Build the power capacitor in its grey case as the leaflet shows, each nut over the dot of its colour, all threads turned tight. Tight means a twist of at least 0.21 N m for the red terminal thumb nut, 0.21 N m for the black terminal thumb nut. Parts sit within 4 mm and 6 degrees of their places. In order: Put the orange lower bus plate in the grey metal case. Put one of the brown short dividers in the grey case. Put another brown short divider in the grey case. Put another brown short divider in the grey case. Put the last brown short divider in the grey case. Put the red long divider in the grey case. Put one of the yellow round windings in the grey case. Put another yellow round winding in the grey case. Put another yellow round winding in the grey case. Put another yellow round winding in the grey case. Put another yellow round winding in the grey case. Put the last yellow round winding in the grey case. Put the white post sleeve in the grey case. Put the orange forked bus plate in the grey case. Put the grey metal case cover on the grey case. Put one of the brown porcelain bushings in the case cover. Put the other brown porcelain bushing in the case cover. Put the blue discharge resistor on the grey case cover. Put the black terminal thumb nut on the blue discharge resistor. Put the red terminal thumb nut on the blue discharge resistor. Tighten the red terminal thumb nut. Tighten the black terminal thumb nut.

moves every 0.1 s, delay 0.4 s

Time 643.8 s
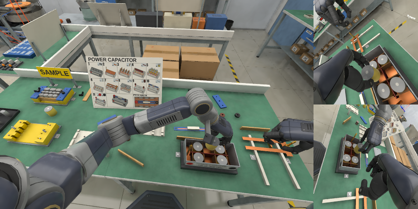C549 R603612299500600500414500552012t517527606i517566608m506544574r490540566l478540559e616600225 L560629313499600498401500510037t516481624i524428626m506429625r490457556l478459551e463607311 E506550

L500506499
L499509499
L498512500
L499513500
L499513499
L499512498
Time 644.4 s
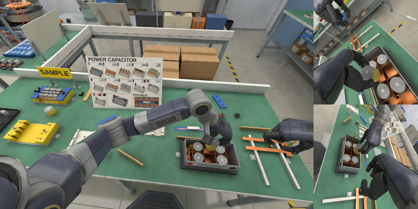C549 R603612299500600500414500552012t517527606i517566608m506544574r490540566l478540559e616600225 L560631313500600498401500511037t516481624i524428626m506429625r490457556l478459551e463608310 E506550

L499507499
hold
hold
hold
L499504499
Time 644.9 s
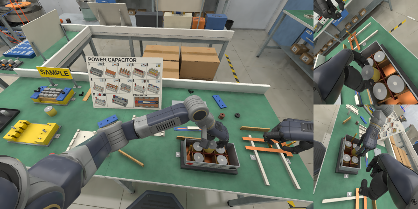C549 R603612299500600500414500552012t517527606i517566608m506544574r490540566l478540559e616600225 L560638313500600498401500511037t516481624i524428626m506429625r490457556l478459551e462611308 E506550

L499510499
L499512499
L498510499
L498505499
hold
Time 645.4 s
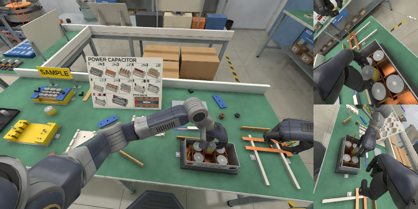C549 R603612299500600500414500552012t517527606i517566608m506544574r490540566l478540559e616600225 L560641313500600498401500511037t516481624i524428626m506429625r490457556l478459551e461612307 E506550

hold
Lt500487497i499508498m500506498
L499499499t500496499i500503499m500502499
L499498499t500501500i500499500m500499500
L499495499t500502500i500497500m500498500
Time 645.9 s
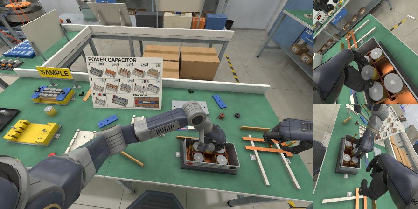C549 R603612299500600500414500552012t517527606i517566608m506544574r490540566l478540559e616600225 L560644313500600498401500511037t516481624i524428626m506429625r490457556l478459551e461613306 E506550

L499482500t500503500i500496500m500496500
L495471502500499500500t500504500i500496500m500496500
L477474510500492500500t500510500i500488500m500488500r500502504l500500503e485496507
L457482520500486500500t500507500i500490500r500501504l500501503
L445492525499483500500r500502507l501502506
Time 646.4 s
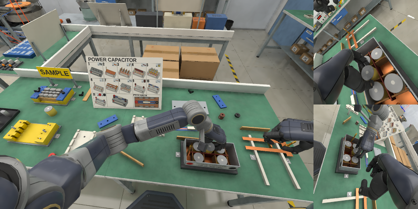C549 R603612299500600500414500552012t517527606i517566608m506544574r490540566l478540559e616600225 L560643313500600498401500511041t515483624i524426626m507427625r490457556l478459551e461613306 E506550

L442498527499481500500r500500504l500501504
L442501528500481501500r500500504l500500503
L443502528500481501500r500500502l500500502e467512479
L442502528500481501500r500500502
L441502528500481501500r500500502
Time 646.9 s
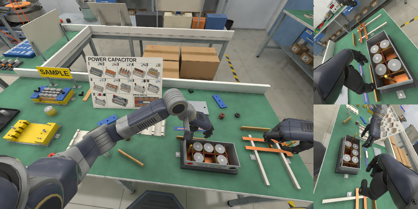C549 R603611299500600500414500551012t517527606i517566608m506544574r490540566l478540559e616600225 L538632324501600498401501486062t515491624i524415625m507415625r490459562l478460556e445616304 E506550

L441502528500481501500l501500501
L441502527500481501500r500501501
L441502526500481501500
L440502525500481501500r500501501e485503483
L440502523500481501500e486502485
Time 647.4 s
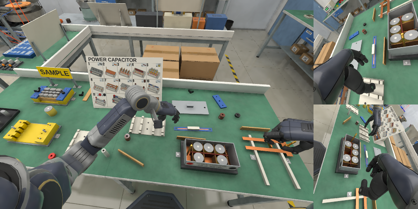C549 R603612299500600500414500552012t517527606i517566608m506544574r490540566l478540559e616600225 L507634340501600499413501451062t515492624i524414625m507415625r490459565l478461558e430623290 E506550

L439502522500480501500e489502486
L439502519500480501500
L438501518500481501500
L438501516500481501500
L438501515500481501500
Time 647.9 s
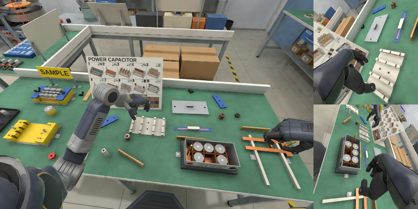C549 R603612299500600500414500552012t517527606i517566608m506544574r490540566l478540559e617600225 L474635354501600499436500423062t515492624i524414625m507415625r490460566l479460559e423626280 E506550

L438502514500481501500e489497495
L437502512500480500500e488495496
L436501510501480500500e489495497
L437501509501481501500
L437501507500481501500
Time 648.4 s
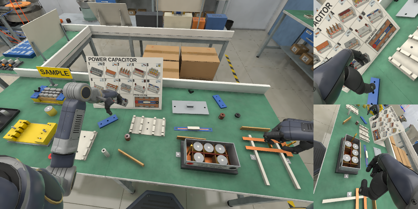C549 R603612299500600500414500552012t517527606i517566608m506544574r490540566l478540559e617600225 L444636362501600499465499406062t515492624i524414625m507415625r490460566l479460559e420626276 E506550

L436501506500481501500
L436501505501481501500
L437502503501481501500e486489503
L436502503500481501500e484487505
L436501503500481501500e484485508
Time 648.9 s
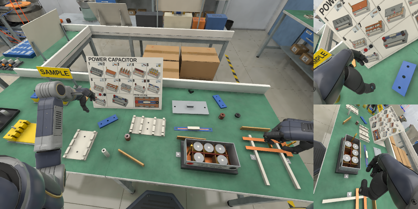C549 R603612299500600500414500552012t517527606i517566608m506544574r490540566l478540559e617600225 L405637368501600499505499400062t515492624i524414625m507415625r490460566l479460559e412622275 E506550

L437501504501481501500e485483510
L437501504501481501500
L439503503500481501500
L444507503500482501500
L463515503501488501500
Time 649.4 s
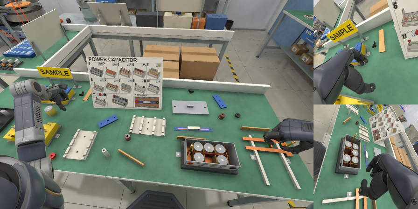C549 R603612299500600500414500552012t517527606i517566608m506544574r490540566l478540559e617600225 L373638370501600499537499407062t515492624i524414625m507415625r490460566l479460559e406617278 E506550

L483520501
L496514500
L501504500500500501500
hold
L501499499
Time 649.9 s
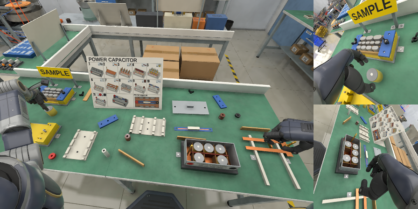C549 R603612299500600500414500552012t517527606i517566608m506544574r490540566l478540559e617600225 L346644372501600500562499422062t515492624i524414625m507415625r490460566l479460559e400607285 E506550

hold
hold
hold
L501500499
hold
L501499499
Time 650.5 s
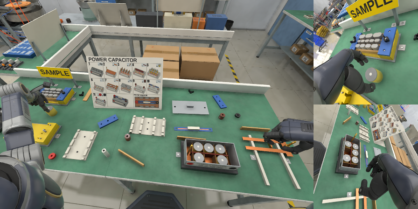C549 R603612299500600500414500552012t517527606i517566608m506544574r490540566l478540559e617600225 L346646372500600499562500422062t515492624i524414625m507415625r490460566l479460559e400607285 E506550

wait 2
L500504498t500494500i500505500m500505500
L500509498501499500500
L500512498i500505500m500505500
L500511499t500496500i500505500m500505500
Lt500496500i500505500m500505500
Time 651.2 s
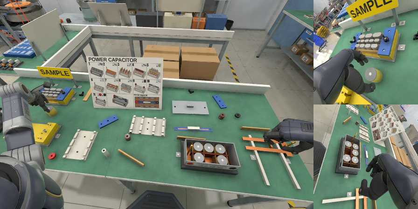C549 R603612299500600500414500552012t517527606i517566608m506544574r490540566l478540559e617600225 L346647372500600500562500422061t515491624i524415625m507415625r490460566l479460559e400607285 E506550

L501501499i500505500m500505500
Lt499496500i500505500m500505500
Lt499496500i500505500m500505500
Li500505500m500505500
Lt500501500i500506500m499500500
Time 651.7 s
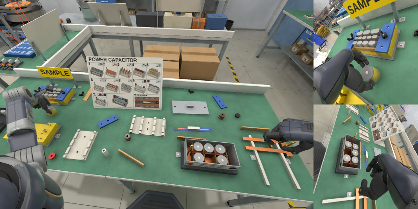C549 R603612299500600500414500552012t517527606i517566608m506544574r490540566l478540559e617600225 L346651372500600500563500422045t516483624i524424626m506424625r490460566l479460559e402609284 E506550

Lt501496499i500502499m500502499r500500499
Lt501488499i499504499m500504499r500500497l500500498
Lt502483497i499505498m500507498
Lt501488498i499505499m500505499r500500497l501500497
Lt501487498i499507499m500507498r500500497
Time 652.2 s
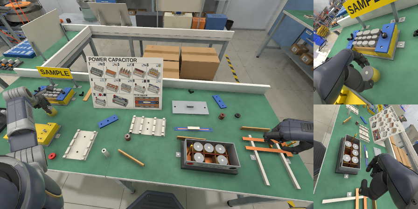C549 R603612299500600500414500552012t517527606i517566608m506544574r490540566l478540559e617600225 L346651372500600500563500422040t515483624i524429626m506428625r490460566l479460559e401609284 E506550

Ll501499498
Li499508499r500500497l500500498
Ll500500498
Lt501486497m500507498r500499497l500500498
Lr500499497l500499498
Lt501485497m500508498l500499498
Li499508498r500499498l500499498
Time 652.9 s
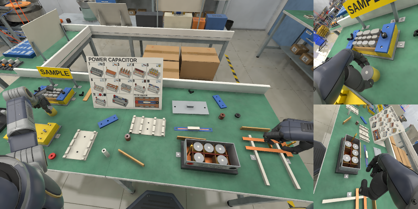C549 R603612299500600500414500552012t517527606i517566608m506544574r490540566l478540559e617600225 L346651372500600500563500422037t515480624i524428626m506428625r490460561l479460555e401609284 E506550

Lt501484497
Lr500499499l500499499
hold
Lr500499499
Lt501483496i499509498r499499499
L500497499m500509497
L502485498r500499500
L508473497500502500500
L528471490500509500500e500509486
L548477483500516500500
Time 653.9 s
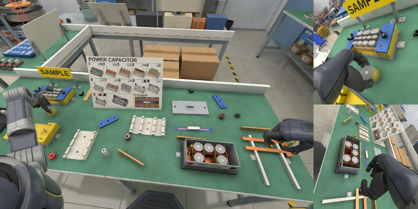C549 R603612299500600500414500552012t517527606i517566608m506544574r490540566l478540559e617600225 L346651372500600500563500422037t515480624i524429625m506428625r490458556l478458551e401609284 E506550

L558483480500519500500
L560486479499519499500
L560488479499519499500
L560488480499519499500e513515484
L560488480499520499500e512512486
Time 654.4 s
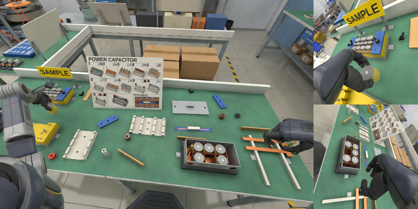C549 R603612299500600500414500552012t517527606i517566608m506544574r490540566l478540559e617600225 L361639367499600501550501413037t515480624i524429625m507429625r490457556l478458551e405616276 E506550

L560488479499520499500e513511489
L560488479500519499500e514510491
L560488479499519499500
L560487480499520499500
L560488480499520499500
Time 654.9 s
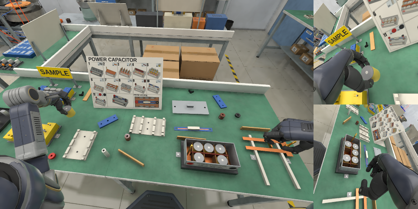C549 R603612299500600500414500552012t517527606i517566608m506544574r490540566l478540559e617600225 L393632356499600500515500401037t515480624i524429625m507429625r490457556l478458551e413625267 E506550

L560488479499519499500
L560488479500519499500e505501504
L560488480500519499500e502499507
L560488480499520499500
L560488480499520499500
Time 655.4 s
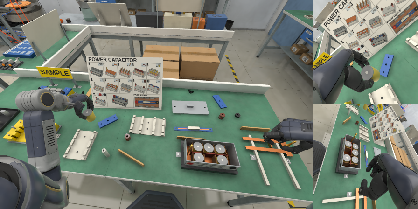C549 R603612299500600500414500552012t517527606i517566608m506544574r490540566l478540559e617600225 L426626345499600500480500402037t515480624i524429625m507429625r490457556l478458551e419629266 E506550

L560488479499519499500
L559487479500519499500
L559487480500519499500e501489532
L559487480500519499500e504485537
L558488479500519499500e511484540
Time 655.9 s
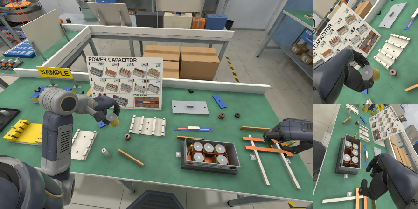C549 R603612299500600500414500552012t517527606i517566608m506544574r490540566l478540559e617600225 L459619334500600499446499416037t515480624i524429625m507429625r490457556l478458551e421627273 E506550

L558488479500519499500e519483541
L559488480499519499500e525480542
L559487480499518499500
L559487480500518499500
L559487480500519499500
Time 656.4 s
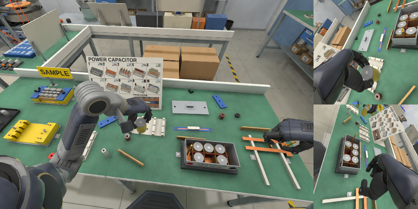C549 R603612299500600500414500552012t517527606i517566608m506544574r490540566l478540559e617600225 L492613323499600500419499441037t515480624i524429625m507429625r490457556l478458551e426619294 E506550

L559488480500519499500
L559489480500519499500
L559493480500520498500
L557506481500521498500e538487504
L551522483500520499500e530496497
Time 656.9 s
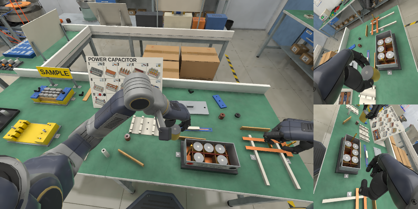C549 R603612299500600500414500551012t517527606i517566608m506544574r490540566l478540559e616600225 L521607313499600499405498470037t515480624i524429625m507429625r490457556l478458551e442609310 E506550

L537539488500512499500e516511489
L522550493e502522484
L509546497e494523485
L502535499e491518488
L499519501
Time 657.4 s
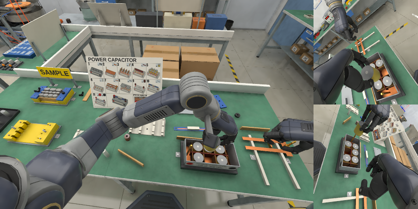C549 R603612299500600500414500552012t517527606i517566608m506544574r490540566l478540559e616600225 L554611301498600499400498510037t515480624i524429625m507429625r490457556l478458551e465602314 E506550

L499506500
hold
hold
hold
hold
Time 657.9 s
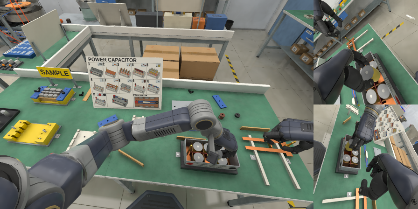C549 R603612299500600500414500551012t517527606i517566608m506544574r490540566l478540559e616600225 L559629300499600499401499511037t515480624i524429625m507429625r490457556l478458551e463610309 E506550

L498499500
L498499500
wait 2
L499501499500501499500
L499503499
L499506500501500499500
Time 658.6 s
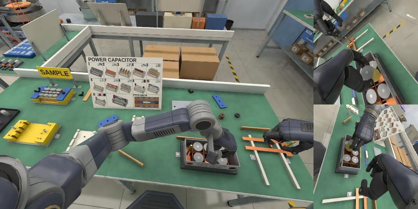C549 R603612299500600500414500552012t517527606i517566608m506544574r490540566l478540559e616600225 L559629300499600499401499510037t515480624i524429625m507429625r490457556l478458551e463610309 E506550

L499509500
L499512499
L499513499
L499513499
L498512499t502482496m499509497
L498507499
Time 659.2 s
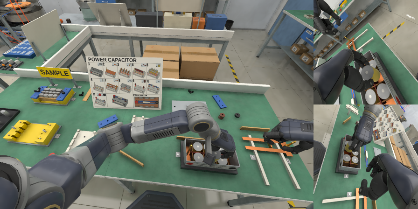C549 R603612299500600500414500552012t517527606i517566608m506544574r490540566l478540559e616600225 L559632301501600500401501511037t515480624i524429625m507429625r490457556l478458551e462612307 E506550

L499502499
hold
hold
L499504499
L499510499
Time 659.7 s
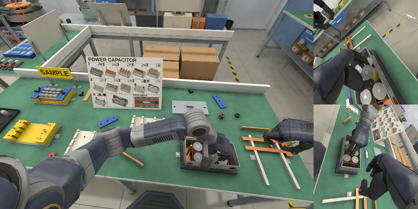C549 R603612299500600500414500552012t517527606i517566608m506544574r490540566l478540559e616600225 L559639300500600500401500511037t516480624i524429625m506429625r490457556l478458551e460615305 E506550

L499512499
L499510499
L499506499
hold
hold
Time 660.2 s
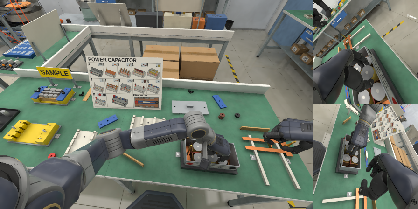C549 R603612299500600500414500552012t517527606i517566608m506544574r490540566l478540559e616600225 L559642300500600500401500511037t516480624i524429625m506429625r490457556l478458551e460615304 E506550

Lt500487498i499506499m500506499
L499498500t500496500i500502500m500502500
Lt500501500i500499500m500499500
L499495499t500502500i500498500m500498500
L498485499t500503500i500497500m500497500
L497472500t500504500i500496500m500496500
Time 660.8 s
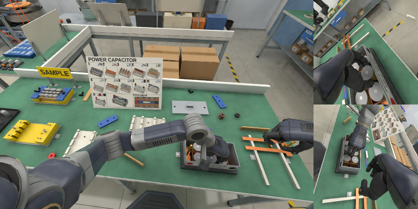C549 R603612299500600500414500552012t517527606i517566608m506544574r490540566l478540559e616600225 L559644300500600500401500511037t516480624i524428625m506428625r490457556l478458551e459616303 E506550

L492461502i500494500m500495500r500502503l500502504e503484516
L484455506501500500500t500502500m500496500r500503504l500501503
L469461512505500501500r500502506l501502506
L457470516508501501500l500500503
L451480519509501501500r500500502l500500503
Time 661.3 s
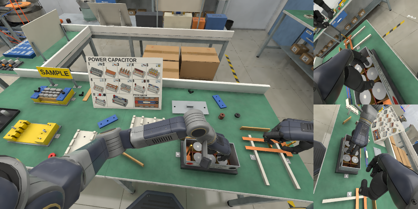C549 R603612299500600500414500552012t517527606i517566608m506544574r490540566l478540559e616600225 L558635301501600500401501511046t515485624i524424626m506424625r490457556l478458551e460612307 E506550

L449486521509501501500i499500500r500500502l500500502
L448488521509501501500r500500502e462501496
L448489521509500501500e461501494
L450493520509500501500r500500502l501500501e463504489
L455499517508501501500r500500502e468507484
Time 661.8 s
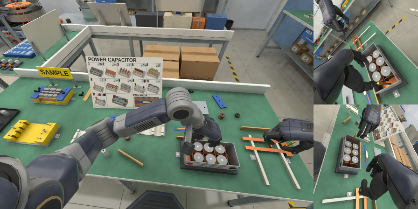C549 R603612299500600500414500552012t517527606i517566608m506544574r490540566l478540559e616600225 L538618310500599512401499512050t515486624i524421626m506421625r490460562l478460557e447610310 E506550

L471509511505501501500e478510482
L487516505l500501501
L496512501
hold
hold
